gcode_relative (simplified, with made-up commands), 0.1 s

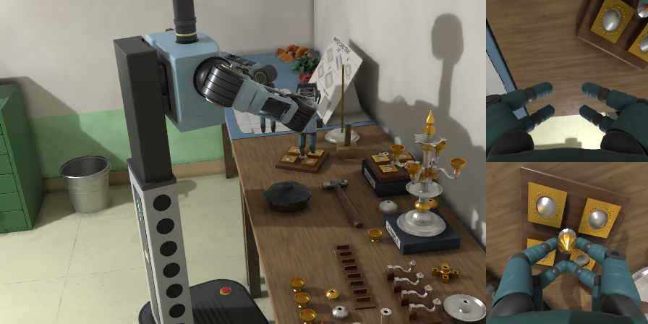R 475 57 47, 0 0 -100, 54 84 0, 19, tips 19 -18 130, 19 18 130, -19 5 125, -19 -4 126. L 396 223 76, 0 -1 -100, -39 -92 0, 34, tips 19 25 110, 19 -25 109, -19 -25 110, -19 25 110. Base. Camera -417 -1636 967, 32 84 -45, 92 -38 -6

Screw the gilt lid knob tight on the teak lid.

T1 G91 G1 X-3.0 Y-1.5 Z0.0 A0.1 B-0.1 C-10.6 S4.8
T2 G91 G1 X0.0 Y0.0 Z0.0 A0.0 B0.0 C0.0 S34.2
